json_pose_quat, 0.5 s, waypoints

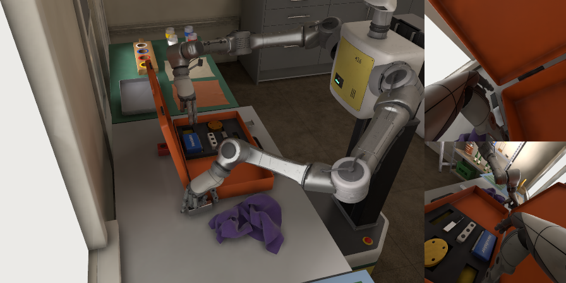R 728 -109 143, 0 0 -100, -1 100 0, 104, tips 9 -10 133, 26 112 135, 6 112 136, -11 43 71. L 773 271 33, 2 1 -100, -98 -20 -2, 69, tips 9 7 133, 16 -110 135, 7 -47 80, -11 -43 71. Base. Camera 927 1069 938, -19 -76 -62, -97 24 0
{"right": {"position": [0.728, -0.109, 0.143], "rotation": [0.002, -0.003, 1.000, -0.001], "gripper": 0.104, "thumb": [0.009, -0.010, 0.133], "index": [0.026, 0.112, 0.135], "middle": [0.006, 0.112, 0.136], "ring": [-0.011, 0.043, 0.071]}, "left": {"position": [0.773, 0.271, 0.033], "rotation": [0.011, -0.776, 0.631, -0.007], "gripper": 0.069, "thumb": [0.009, 0.007, 0.133], "index": [0.016, -0.110, 0.135], "middle": [0.007, -0.047, 0.080], "ring": [-0.011, -0.043, 0.071]}, "base": [0.000, 0.000, 0.000]}

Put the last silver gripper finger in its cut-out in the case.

{"right": {"rotation": [0.002, -0.003, 1.000, 0.000]}, "left": {"position": [0.773, 0.271, 0.030], "rotation": [0.011, -0.775, 0.631, -0.007], "gripper": 0.063, "thumb": [0.010, 0.001, 0.133], "index": [0.016, -0.104, 0.135]}}
